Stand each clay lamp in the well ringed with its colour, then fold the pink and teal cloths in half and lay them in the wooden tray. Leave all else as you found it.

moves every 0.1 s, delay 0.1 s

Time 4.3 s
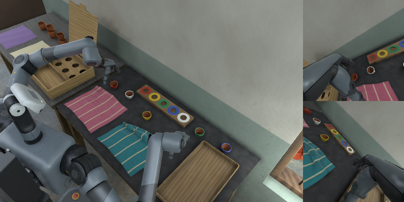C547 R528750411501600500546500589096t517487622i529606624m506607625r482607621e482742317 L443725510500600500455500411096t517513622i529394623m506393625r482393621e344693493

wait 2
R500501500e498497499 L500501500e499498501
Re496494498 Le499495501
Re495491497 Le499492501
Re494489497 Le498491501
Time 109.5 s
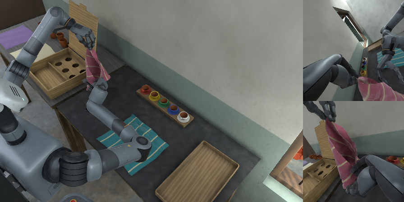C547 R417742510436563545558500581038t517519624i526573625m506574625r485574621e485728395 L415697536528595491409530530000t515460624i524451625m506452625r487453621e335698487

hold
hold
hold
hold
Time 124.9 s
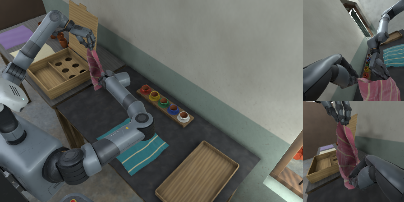C547 R428738513433574509507495600000t517540623i524550625m506547624r487548621e490696401 L415699538529596496405530513000t515460624i524451625m506452625r487453621e330701486

R514485494502511489500 L500506505500486500500
R514484495502512488500 L501506505501486500500
R514484496501512488500e503489493 L501505504501486500500
R514483496501512489500e502488494 L500505504500486500500
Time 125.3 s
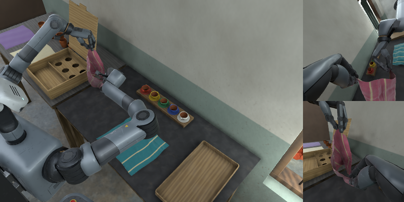C547 R435732512450584521523490597000t516540623i524551625m506548624r487548621e493686396 L415702541529596502405529493000t515459624i524451625m506453625r487453621e324704485

R515481495501513488500 L500505504500486500500
R516478493501513488500 L501505503500486500500
R519475492500513488500 L502503501501486500500
R518481492499513488500 L503503500501486500500
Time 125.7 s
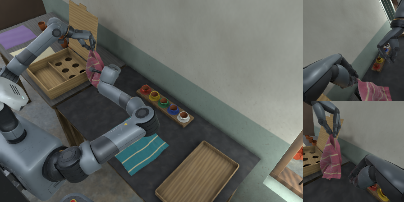C547 R441725510470591530539483590000t516544622i524551625m506548625r487548621e493682395 L415705544528596508408529473000t516459624i524450625m506453624r487453621e319705483

R514486496498513488500 L502506505500486500500
R512488500497514488500 L499509508500486499500
R512487500496514488500t502506498i500495498m500501499r500504500 L499508507500486499500
R513486497496513488500e486482510 L500505505500486500500
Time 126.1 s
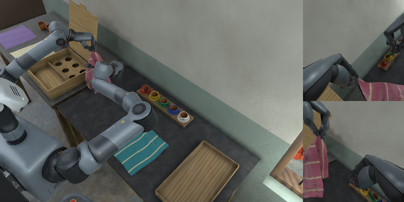C547 R449719508493595531554478581000t516543622i524551625m506548625r487548621e490675396 L416708546526596514416530454000t516459624i524450625m506454624r487453621e317707482

R513485496496512489500t502508497i499493497m500499498 L501504503500487500500e499499500
R513486497497512490500 L501504503500488500500
R510490499497510492500t501501499i500496498m500500499 L501504504500490500500
R507493499497508494500t500499500i500498499m500501500 L501504504500493500500
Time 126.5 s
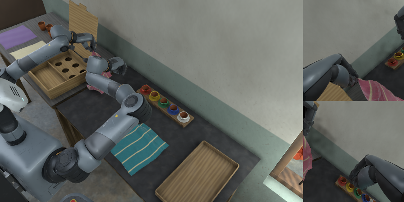C547 R455713507513596525565472571000t516544622i524552625m506550624r487552621e485668400 L416709548523596519427529439000t516459624i524450625m506454624r487453621e316707482

R505495499498506495500 L501503502500495500500
R504496499499504497500 L500501500500496500500
R502498499499502499500 L500500500
Ri500498499
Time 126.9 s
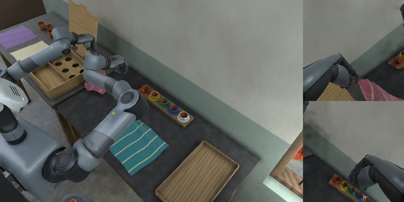C547 R458711506520596521569471567000t516542622i524552625m506551624r487552621e482666403 L416710549521596520431529434000t516459624i524450625m506454624r487453621e317708482

hold
Rt500500499
hold
hold
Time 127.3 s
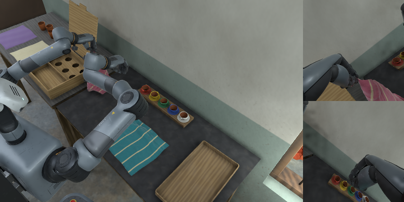C547 R458711506521596521569471567000t516542622i524553625m506551624r487552621e481666403 L416711549521596520431529434000t516459624i524450625m506454624r487453621e317708482

hold
Rm500499500
hold
hold
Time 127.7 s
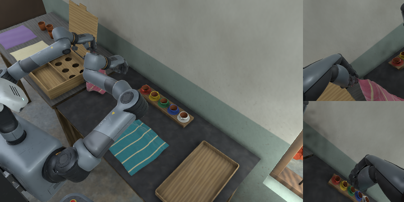C547 R458711506521596521569471567000t516541622i524552625m506550624r487552621e481666403 L416710549521596520431529434000t516459624i524450625m506454624r487453621e317708482

hold
hold
hold
hold
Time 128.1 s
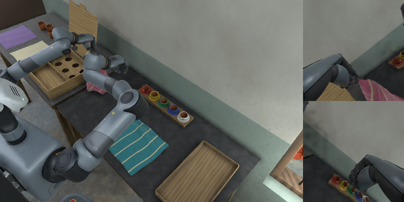C547 R458711506521596521569471567000t516541622i524552625m506550624r487552621e481666403 L416710549521596520431529434000t516459624i524450625m506454624r487453621e317708482

hold
hold
hold
hold
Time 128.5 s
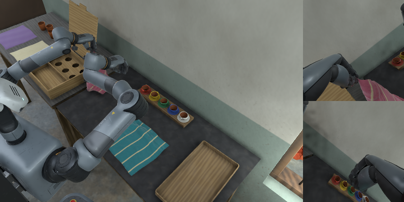C547 R458711506521596521569471567000t516541622i524552625m506550624r487552621e481666403 L416710549521596520431529434000t516459624i524450625m506454624r487453621e317708482

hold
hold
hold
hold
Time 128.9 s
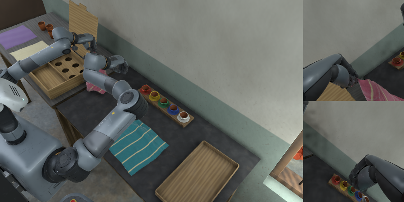C547 R458711506521596521569471567000t516541622i524552625m506550624r487552621e481666403 L416710549521596520431529434000t516459624i524450625m506454624r487453621e317708482

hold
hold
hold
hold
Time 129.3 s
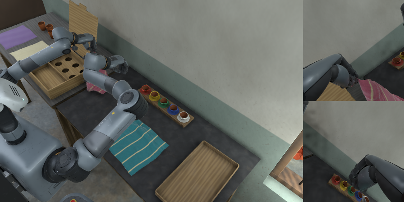C547 R458711506521596521569471567000t516541622i524552625m506550624r487552621e481666403 L416710549521596520431529434000t516459624i524450625m506454624r487453621e317708482

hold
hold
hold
Rt501501500
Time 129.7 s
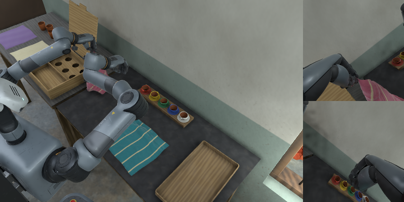C547 R458711506521596521569471567000t516541622i524552625m506550624r487552621e481666403 L416710549521596520431529434000t516459624i524450625m506454624r487453621e317708482

hold
Ri500498499
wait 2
R500501500501499501500i500498500 L500499499500501500500
R499503500501497502500 L499498498500503500500
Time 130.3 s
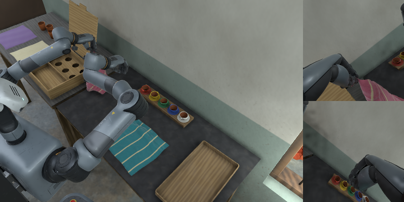C547 R458711506521596521569471567000t516541622i524552624m506550624r487552621e481666403 L416710549521596520431529434000t516459624i524450625m506454624r487453621e317708482

R499506500502495504500 L499497497500505500500
R499508501503494506500 L499496496500507500500
R498510501503492508500t500500501i500500499m500501500r500501500 L499496495500510500500
R497513501504490510500t500497501i500503500m500504500r500504500 L498495494500512500500
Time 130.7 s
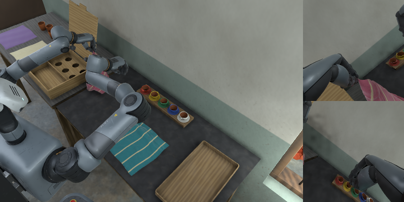C547 R457713507514596525566472570000t516541622i524552625m506550624r487552621e485668400 L416709548523596519426529439000t516459624i524450625m506454624r487453621e316707482

R497514502504488511500t500494501i501507500m500508500r499507500 L498494494500514500500
R497516502504488512500t500496500i500504500m500505500r500504500 L498493493500515500500
R497516502504488513500t500494500i501506500m500506500r500505500e514515485 L498493493500516500500
R497516502503488514500t500497500i500503500e512513486 L498493493500516500500
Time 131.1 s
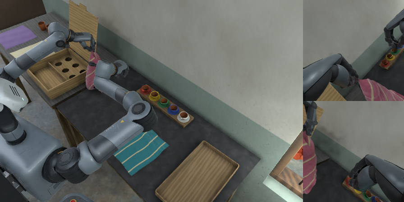C547 R455719508494595531557478579004t516537623i524557625m506556624r487557621e491675395 L415707545526596514415530455000t516459624i524451625m506453624r487453621e315706482

R497516502503488514500t500496501i500504500m500504500r500504500 L498493493500515500500
R497516502503488513500m500503500r500503500 L499493493500515500500
R497517502502488513500t501497500i500503500m500503500r500503500 L499493493500516500500
R498517503501489514500 L498493493500516500500
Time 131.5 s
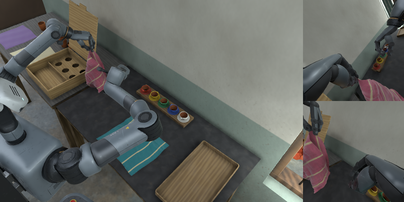C547 R453726509469590532545484588012t516532624i525561625m506561624r486561621e496681390 L414704542529595508407530477000t515459624i524451624m506453624r487453621e317705483

R498517503501490514500t500497500i500503500m500503500r500503500 L498493493500515500500
R497516503500490513500 L498493493499515501500
R497516503500490513500t500496500i500503500m500504500r500504500 L498493493499516501500
R497516504500490513500 L499493494500516500500
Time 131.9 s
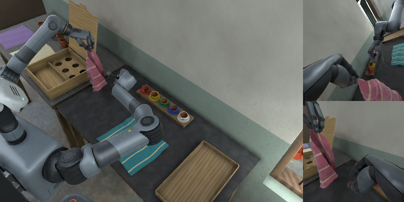C547 R451734510447581525532491594018t517530624i525564625m506564624r486564621e497686389 L414701538529596500404529499000t515459624i524451624m506452625r487453621e322703484

R497516504499491512500t500496500i500503500m500503500r500503500 L499494494500514500500
R496514504499492511500r500502500 L499495494500512500500
R497512503499493509500t500497500i500504500m500503500r500503500 L499495495500511500500
R497509501499494508500 L499495496500509500500
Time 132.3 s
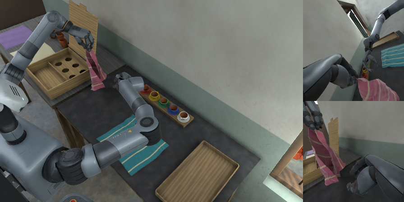C547 R449740512430569516519497598026t517526624i525567625m506568624r486568621e495694393 L413699535529596494407530520000t515459624i524451624m506452625r487453621e328701486

R498506500499495506500t500498500m500502500r500502500 L499497497500506501500
R498504500499497503500 L499498497500504501500
R499501500500499501500
hold
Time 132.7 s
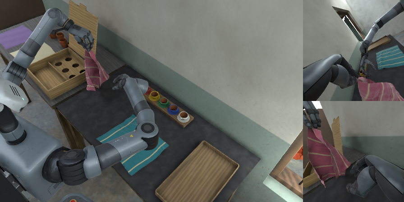C547 R448743512423563510512500599030t517523623i526570625m506570624r485570621e494703395 L413697534528596491409529530000t515459624i524451624m506452625r487453621e332699486

R500500500 L500499500
hold
hold
hold
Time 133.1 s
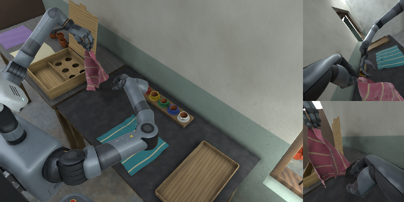C547 R448743512422562510512500599031t517523623i526570625m506570624r485571621e494703395 L413697534528596491409529530000t515459624i524451624m506452625r487453621e332699486

hold
hold
hold
hold
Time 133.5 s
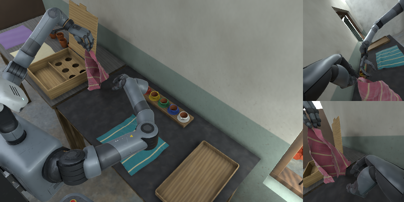C547 R448743512422562510512500599031t517523623i526570625m506570624r485571621e494703395 L413697534528596491409529530000t515459624i524451624m506452625r487453621e332699486

hold
hold
hold
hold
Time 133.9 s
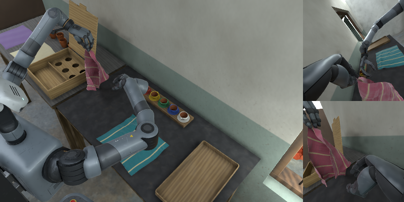C547 R448743512422562510512500599031t517523623i526570625m506570624r485571621e494703395 L413697534528596491409529530000t515459624i524451624m506452625r487453621e332699486

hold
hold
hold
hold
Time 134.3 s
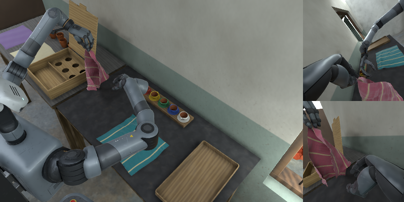C547 R448743512422562510512500599031t517523623i526570625m506570624r485571621e494703395 L413697534528596491409529530000t515459624i524451624m506452625r487453621e332699486

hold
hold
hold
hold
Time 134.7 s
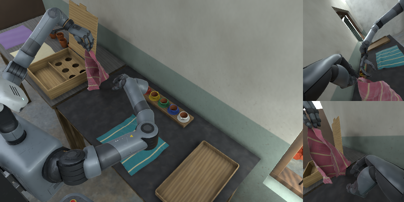C547 R448743512422562510512500599031t517523623i526570625m506570624r485571621e494703395 L413697534528596491409529530000t515459624i524451624m506452625r487453621e332699486

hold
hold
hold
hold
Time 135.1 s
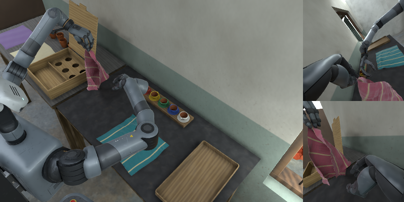C547 R448743512422562510512500599031t517523623i526570625m506570624r485571621e494703395 L413697534528596491409529530000t515459624i524451624m506452625r487453621e332699486

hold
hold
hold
R497500498500502500500e502493498
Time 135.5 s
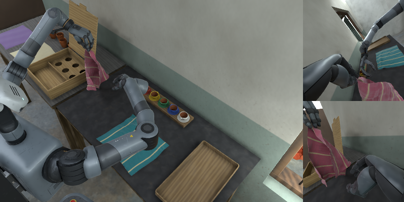C547 R448743512422562510512500599031t517523623i526570625m506570624r485571621e494703395 L413697534528596491409529530000t515459624i524451624m506452625r487453621e332699486

R493500495500504500500e504485496
R486500492500507500500e505474495
R481500490500509500500
R480501491500507500500e490442508
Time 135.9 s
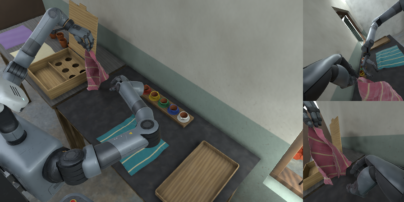C547 R443744510424563516520500598031t517523623i526570625m506570624r485571621e495697393 L413697534527596491409529530000t515459624i524451624m506452625r487453621e332699486

R483501492499505501500e475431518
R486502492498504501500e456427527
R496500494500505500500e448435525
R501496496501506498500e459457516
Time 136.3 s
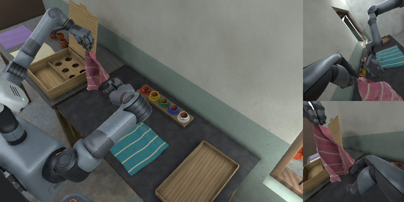C547 R435744507424562521527501596031t517523623i526570625m506570624r485571621e484668401 L413697534528596491409529530000t515459624i524451624m506452625r487453621e332699486

R494498496500506498500e469474510
R485501496500506499500e466480512
R480501500500505500500e466485513
R479501504
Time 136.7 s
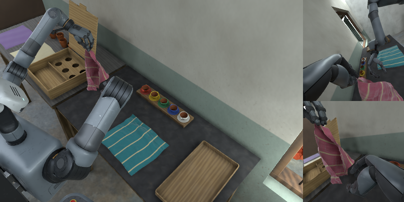C547 R431744506427562528536499593031t517523623i526570625m506570624r485571621e468654407 L413697534527596491409529530000t515459624i524451624m506452625r487453621e332699486

R480501506
R482500507
R483501507
R482501507
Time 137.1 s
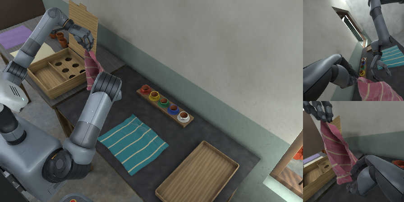C547 R423744509427562529536500593031t517523623i526570625m506570624r485571621e459652411 L413697534527596491409529530000t515459624i524451624m506452625r487453621e332699486

R482500507
R484500506
R488500505
R493500503
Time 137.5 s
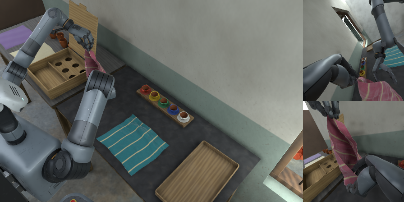C547 R415744512427562529536500593031t517523623i526570625m506570624r485571621e452653414 L413697534528596491409529530000t515459624i524451624m506452625r487453621e332699486

R496500501
hold
hold
hold
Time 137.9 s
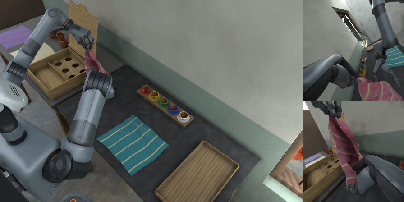C547 R414744512427562529536500593031t517523623i526570625m506570624r485571621e450653415 L413697534528596491409529530000t515459624i524451624m506452625r487453621e332699486

hold
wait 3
Rt500503500i500498500m500498500r500498500
Rt500505500i500495500m500495500r500495500
Rt500505500
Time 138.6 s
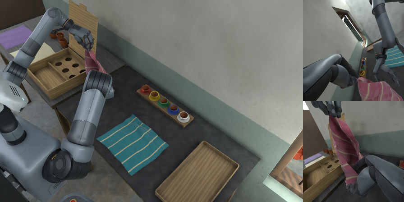C547 R414744512427562529536500593028t517524624i526569625m506569624r485570621e450653415 L413697534528596491409529530000t515459624i524451624m506452625r487453621e332699486

Rt500505500i500495500m500495500r500495500
Rt500504500i500495500m500495500r500495500
Rt500504500i500495500m500495500r500495500
Rt500504500i499495500m500495500r500495500
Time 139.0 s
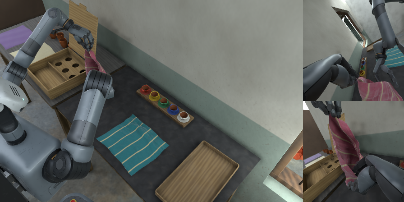C547 R414744512427562529536500593016t517530624i525563625m506563624r486563621e450653415 L413697534528596491409529530000t515459624i524451624m506452625r487453621e332699486

Rt500504500i499495500m500495500r500495500
Rt500504500i499494500m500495500r500495500
Rt500504500i499494500m500495500r500495500
Rt500504500i499494500m500495500r500495500
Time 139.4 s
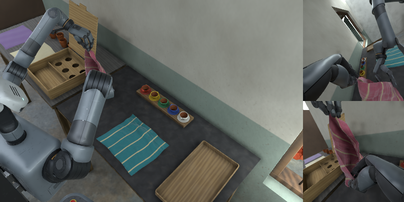C547 R414744512427562529536500593005t517535624i524557625m506557625r487557621e450653415 L413697534528596491409529530000t515459624i524451624m506452625r487453621e332699486

Rt500504500i499494499m500495500r500495500
Rt500505500i499493499m500495500r500494500
Rt500505500m500495500r501494500
Rt500507500m500495500
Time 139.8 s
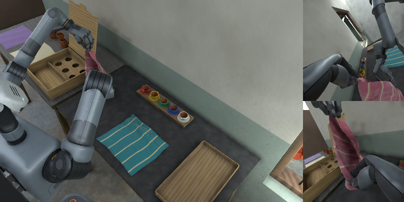C547 R414744512427562529536500593000t516537624i524552625m506552625r487550621e450653415 L413697534528596491409529530000t515459624i524451624m506452625r487453621e332699486

Rt501510497i500494498m500497498
Rt503519493i499489496m500493496
Rt504527489i499484493m500491495
Rt504526490
